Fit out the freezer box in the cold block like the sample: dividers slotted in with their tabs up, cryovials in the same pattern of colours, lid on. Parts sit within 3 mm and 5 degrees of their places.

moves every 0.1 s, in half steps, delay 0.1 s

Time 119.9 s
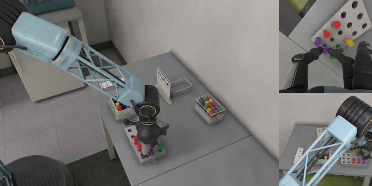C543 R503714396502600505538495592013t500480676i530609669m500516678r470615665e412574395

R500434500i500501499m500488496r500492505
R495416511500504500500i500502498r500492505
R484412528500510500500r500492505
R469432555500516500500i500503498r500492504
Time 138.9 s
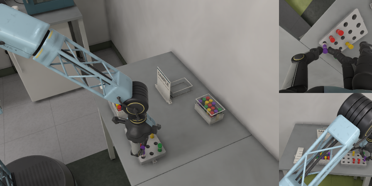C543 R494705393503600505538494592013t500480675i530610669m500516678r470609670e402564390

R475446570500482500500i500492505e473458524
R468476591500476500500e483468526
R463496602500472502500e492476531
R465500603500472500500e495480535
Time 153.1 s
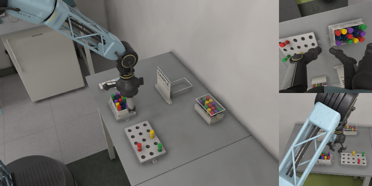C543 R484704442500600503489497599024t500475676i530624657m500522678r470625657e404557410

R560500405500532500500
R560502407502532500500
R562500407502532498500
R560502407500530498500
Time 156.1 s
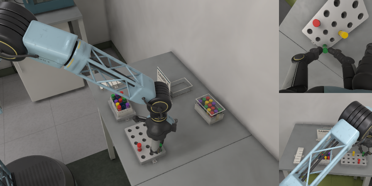C543 R512715400502600505538495593015t500479676i530624657m500517679r470624657e416580395

R500492500i500492506m500489496r500492506
R500480500i500492506r500492506
R500456500i500492506r500492506
R500434500i500492505m500489496r500492505
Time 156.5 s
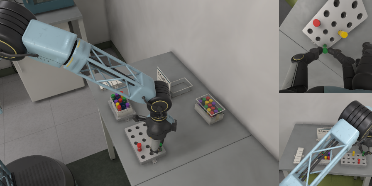C543 R512713400502600505538495593013t500480675i530614665m500516678r470614665e415578395

R493416511500496500500i500492505r500492505
R480412529500490500500i500492505r500492505
R464430551500480500500i500492505r500492505e463444509
R447464574500470502500i500492505r500492505
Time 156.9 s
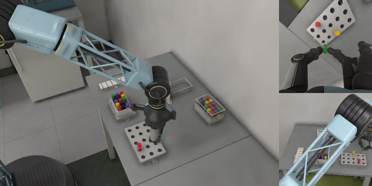C543 R510698402502600505534495594013t500480675i530606671m500516678r470606671e410570397

R439490587500464502500
R436500593500464502500
R434498593500464500500
R436498593502462500500
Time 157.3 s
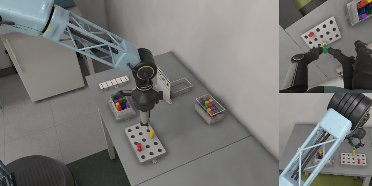C543 R498694419501600505511495599013t500480675i530598675m500516678r470598675e403560400

R436498593502462502500
R436500593500464502500
R435500591500464502500
R437502589500464502500
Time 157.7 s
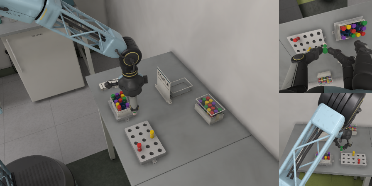C543 R484694439500600505484495599013t500480675i530598675m500516678r470598675e399553406

R447506574502470500500
R462514551502480500500
R480514529500488502500e506506501
hold
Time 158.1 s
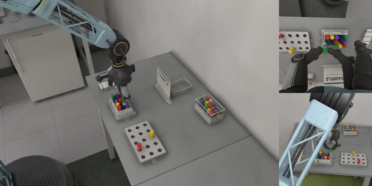C543 R473695454499600505464495593013t500480675i530598675m500516678r470598675e397550411

R498502502
hold
R500500500
R500502500
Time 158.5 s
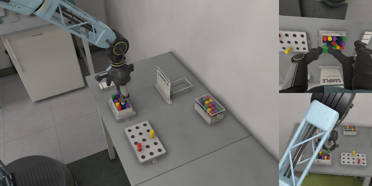C543 R472696455498600504461495592013t500480675i530598675m500516678r470598675e398551411

R498504502496500499500
R498514502494500497500
R499528504496500499500
R498542500
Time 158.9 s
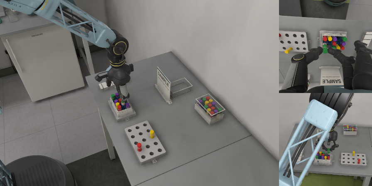C543 R472697456499600502461497592013t500480675i530598675m500516678r470598675e398551413

R500548498
R500546500
R500538502
R500524500
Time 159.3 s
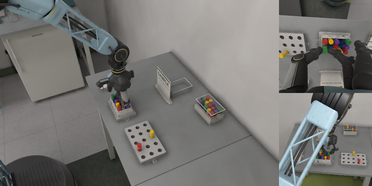C543 R472707456498600502462498592013t500480675i530598675m500516678r470598675e403555414

R498510500
R498502500
hold
hold
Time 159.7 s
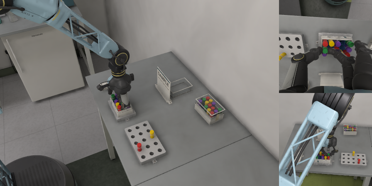C543 R472710456499600502462498592013t500480675i530598675m500516678r470598675e405557415

hold
Rt500504499m500495499
Rt500499500m500499500
Rm500501500
Rt500499500
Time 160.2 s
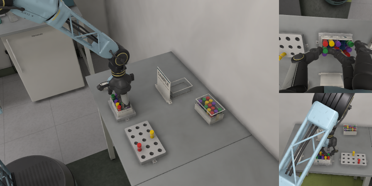C543 R472710456499600502462498592014t500479676i530598675m500517678r470598675e405557415

Rt500499500
Rt500499500m500501500
Rt500497500m500503500
hold
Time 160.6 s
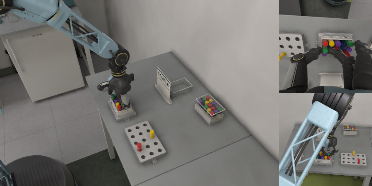C543 R472710456499600502462498592017t500478676i530598675m500518678r470598675e405557415

Ri500509495m500503500r500509495
Ri500515491m500502500r500515491
Ri500519487m500502500r500515490
Ri500517488r500514490
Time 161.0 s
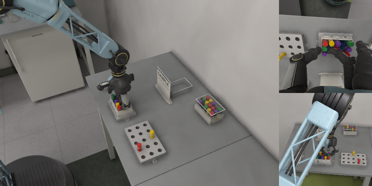C543 R472710456499600502462498592023t500475676i530606671m500521678r470605671e405557415

Ri500512491r500513490
Ri500507494r500510492
Ri500503497r500506495
R500490500i500502498
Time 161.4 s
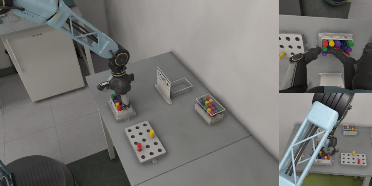C543 R472710456499600502462498592024t500475676i530623659m500522678r470622660e405557415

R500470500i500505496
R504462487500506500500
R511468462500516500500i500503497
R522482437502526500500
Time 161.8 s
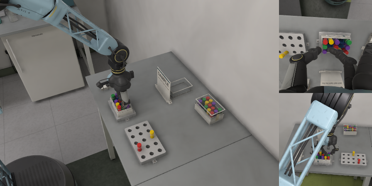C543 R472705455499600502463498593024t500475676i530624658m500522678r470625657e402554414

R528494418502532500500
R531498411502536500500
R530500409502538500500
R530502409502538500500
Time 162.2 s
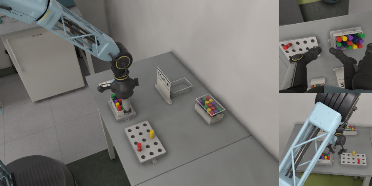C543 R477703440500600503484497599024t500475676i530625657m500523678r470625657e400554408

R530500407500536500500
R530500407500536500500
R530500409500536500500
R529504412502536500500e501518464
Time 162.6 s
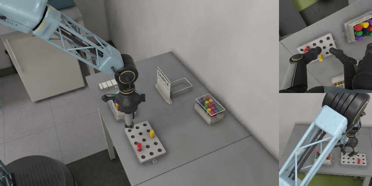C543 R484703421500600504511496599024t500475676i530625657m500523678r470625657e400556401

R527510416502536500500e505522465
R521522431500528500500e509524475
R513532460500516498500
R506530485500506498500
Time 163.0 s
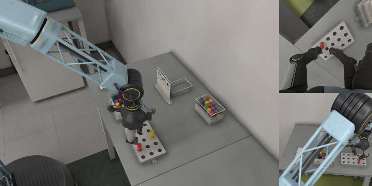C543 R489705403501600505535495593024t500475676i530625657m500522678r470625657e401561394

R501514496
R500504500
hold
hold
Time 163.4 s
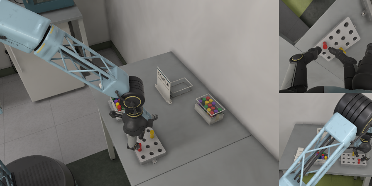C543 R490709401502600505538494592024t500475676i530625657m500522678r470625657e403564393

R498512500
R498524500
R500532502
R500526502498502500500
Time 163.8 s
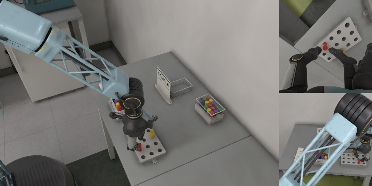C543 R490712401502600505538494592024t500475676i530625657m500522678r470625657e404565393

R500516500
R498506500500500500500
hold
Rt500501500m500498500
